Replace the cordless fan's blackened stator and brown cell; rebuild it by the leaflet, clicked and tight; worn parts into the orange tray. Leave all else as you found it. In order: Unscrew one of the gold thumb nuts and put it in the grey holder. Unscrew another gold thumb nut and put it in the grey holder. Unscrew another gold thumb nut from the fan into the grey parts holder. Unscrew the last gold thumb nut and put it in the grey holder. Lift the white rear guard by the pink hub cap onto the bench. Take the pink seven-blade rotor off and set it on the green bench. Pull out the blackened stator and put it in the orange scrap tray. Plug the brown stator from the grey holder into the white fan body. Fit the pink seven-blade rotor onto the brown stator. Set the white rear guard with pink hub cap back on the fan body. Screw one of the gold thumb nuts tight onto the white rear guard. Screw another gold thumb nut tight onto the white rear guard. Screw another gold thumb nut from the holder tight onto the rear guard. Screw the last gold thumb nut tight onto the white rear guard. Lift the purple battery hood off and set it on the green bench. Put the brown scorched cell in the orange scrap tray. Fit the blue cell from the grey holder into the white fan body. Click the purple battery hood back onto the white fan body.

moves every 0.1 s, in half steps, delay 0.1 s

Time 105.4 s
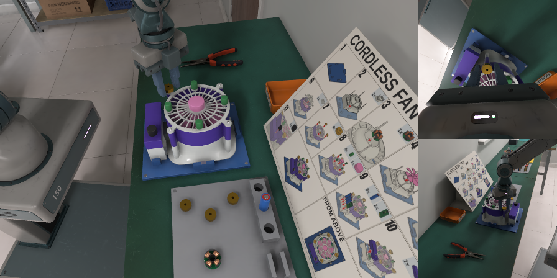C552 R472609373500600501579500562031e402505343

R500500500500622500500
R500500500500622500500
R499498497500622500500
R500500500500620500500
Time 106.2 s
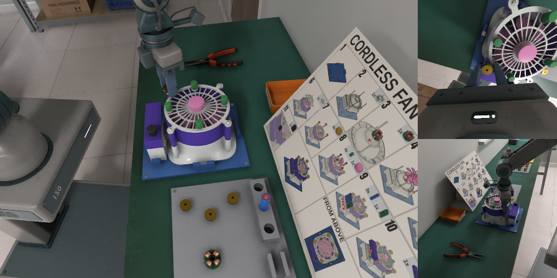C552 R472609373500600500544500410031e400505347

R500500500500622500500
R500500500500622500500
R500498500501622498500
R500500500501622498500
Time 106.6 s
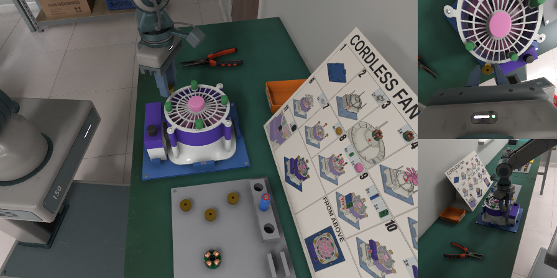C552 R472609373499600500457500410031e400505349

R500500500500622500500
R500500500500622500500
R500500500500622500500
R500500500500622500500
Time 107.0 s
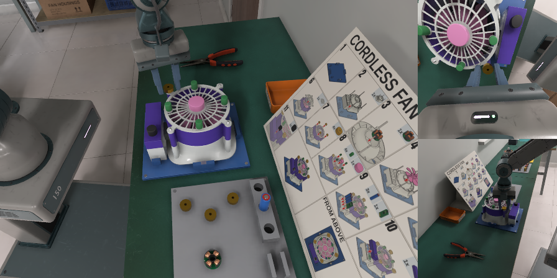C552 R472609373500600500403500477031e399505350

R500500500500614500500
R500500500500572500500
R500500500501518498469
R500500500500454500500
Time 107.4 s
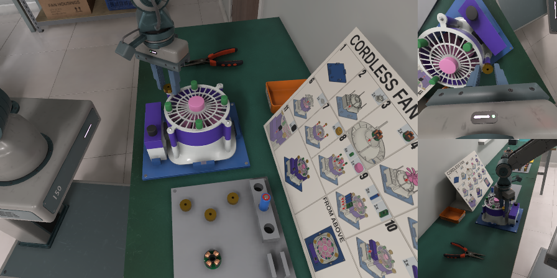C552 R472609373499600500413500550031e399505352

R500500500500406500500
R501500498500382500500
R501500498500378500500
R503500499500376500500
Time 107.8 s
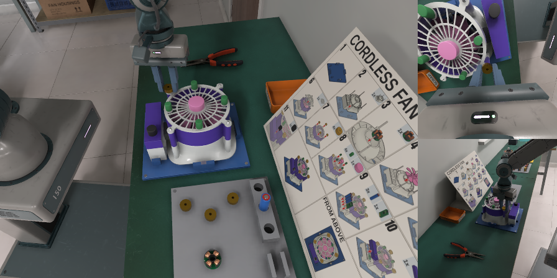C552 R471609373500600500400500497022e399505351

R503500499500376500500
R503500499500378500500
R503500499500378500500
R503500499500378500500
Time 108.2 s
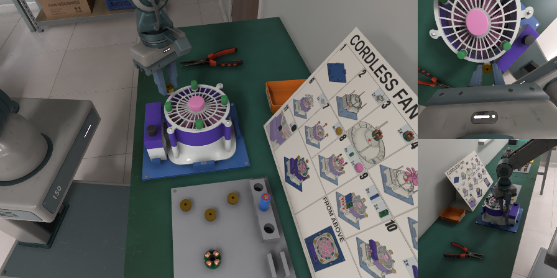C552 R471609373500600500440500420022e399505349

R503500499500376500500
R504500499500376500500
R504500499500378500500e505502485
R504500499500378500500
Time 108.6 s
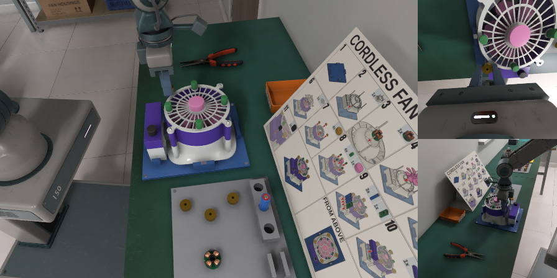C552 R471609373499600500525501403022e400505348

R504500501500378500500
R504500501501378498500
R504500501501376498500
R502500501500376500500
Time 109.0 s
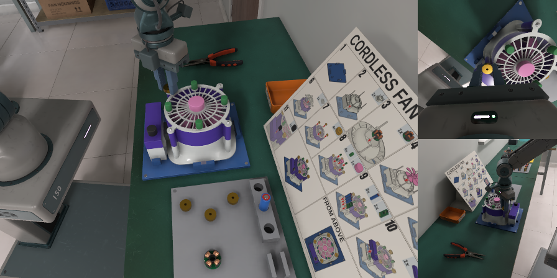C552 R471609373499600500591501458022e401505346

R502500501500378500500
R502502501500378500500
R502502501500378500500
R502502501500378500500
